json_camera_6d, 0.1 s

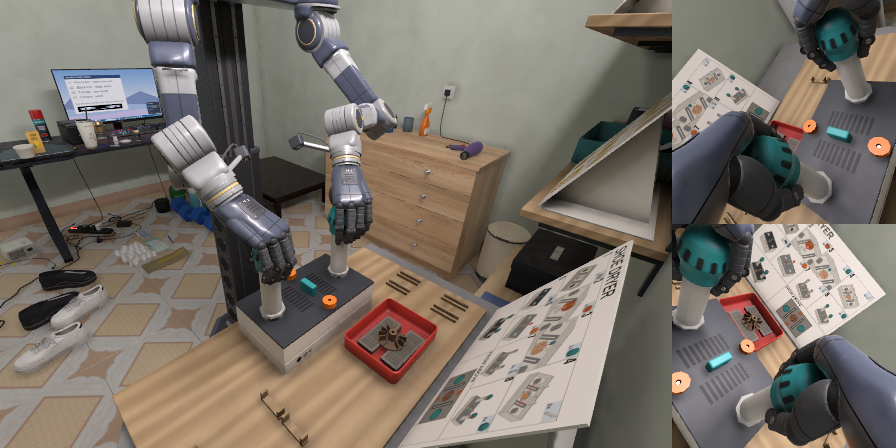R -114 76 558, -1 88 48, 95 16 -27, 28, tips 15 24 124, 22 66 126, 4 68 126, -12 61 122, -28 62 109. L 8 20 672, -6 89 44, -17 -45 88, 28, tips 16 -24 124, 21 -68 126, 4 -66 125, -12 -61 121, -28 -62 109. Base. Camera 529, 4 -88 -48
{"right": {"position": [-0.114, 0.076, 0.558], "rotation": [0.318, -0.450, 0.835, 0.948, 0.162, -0.274], "gripper": 0.028, "thumb": [0.015, 0.024, 0.124], "index": [0.022, 0.066, 0.126], "middle": [0.004, 0.068, 0.126], "ring": [-0.012, 0.061, 0.122], "little": [-0.028, 0.062, 0.109]}, "left": {"position": [0.008, 0.020, 0.672], "rotation": [-0.984, 0.021, -0.177, -0.167, -0.446, 0.879], "gripper": 0.028, "thumb": [0.016, -0.024, 0.124], "index": [0.021, -0.068, 0.126], "middle": [0.004, -0.066, 0.125], "ring": [-0.012, -0.061, 0.121], "little": [-0.028, -0.062, 0.109]}, "base": [0.000, 0.000, 0.000]}

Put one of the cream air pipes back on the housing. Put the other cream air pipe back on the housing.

{"right": {"position": [-0.114, 0.079, 0.560], "rotation": [0.318, -0.449, 0.835, 0.948, 0.162, -0.274], "gripper": 0.013, "thumb": [0.016, 0.045, 0.118], "index": [0.021, 0.054, 0.122], "middle": [0.005, 0.060, 0.123], "ring": [-0.013, 0.062, 0.122], "little": [-0.028, 0.062, 0.109]}, "left": {"position": [0.008, 0.022, 0.674], "rotation": [-0.984, 0.021, -0.176, -0.167, -0.444, 0.880], "gripper": 0.013, "thumb": [0.018, -0.046, 0.118], "index": [0.021, -0.053, 0.122], "middle": [0.004, -0.060, 0.123], "ring": [-0.012, -0.061, 0.121], "little": [-0.028, -0.062, 0.109]}, "base": [0.000, 0.000, 0.000]}
